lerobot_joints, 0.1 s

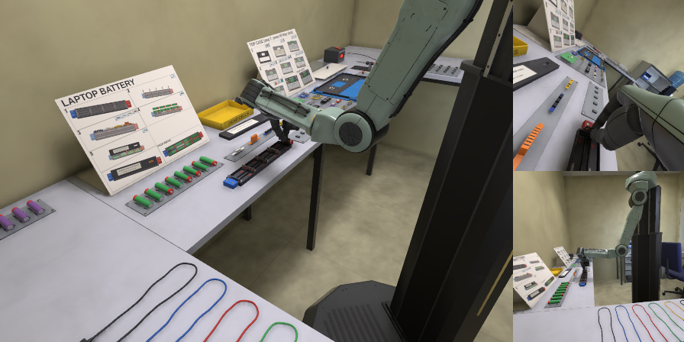R joints 52 14 83 -48 -96 88, 248 -489 803, -15 -12 -98, -81 -55 19, 0, tips 19 48 148, 22 62 150, 8 54 76, -13 52 68. Torso joints 673. Base. Camera 509 555 1334, -13 -84 -54, -99 16 -2
{"j1.pos": 52.4, "j2.pos": 13.6, "j3.pos": 83.2, "j4.pos": -48.3, "j5.pos": -96.3, "j6.pos": 88.2, "grip.pos": 0, "thumb_x.pos": 19.3, "thumb_y.pos": 47.7, "thumb_z.pos": 147.8, "index_x.pos": 22.4, "index_y.pos": 62.1, "index_z.pos": 150.0, "middle_x.pos": 8.1, "middle_y.pos": 54.1, "middle_z.pos": 76.1, "ring_x.pos": -13.4, "ring_y.pos": 52.1, "ring_z.pos": 67.7, "t1.pos": 673.2, "forward.pos": 0.0, "left.pos": 0.0, "turn_left.pos": 0.0}

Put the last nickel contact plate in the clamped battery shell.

{"j1.pos": 52.4, "j2.pos": 13.6, "j3.pos": 82.8, "j4.pos": -48.0, "j5.pos": -96.0, "j6.pos": 88.4, "grip.pos": 0, "thumb_x.pos": 22.2, "thumb_y.pos": 62.8, "thumb_z.pos": 142.6, "index_x.pos": 25.5, "index_y.pos": 45.5, "index_z.pos": 143.0, "middle_x.pos": 7.9, "middle_y.pos": 53.3, "middle_z.pos": 76.6, "ring_x.pos": -13.4, "ring_y.pos": 52.2, "ring_z.pos": 67.7, "t1.pos": 673.2, "forward.pos": 0.0, "left.pos": 0.0, "turn_left.pos": 0.0}
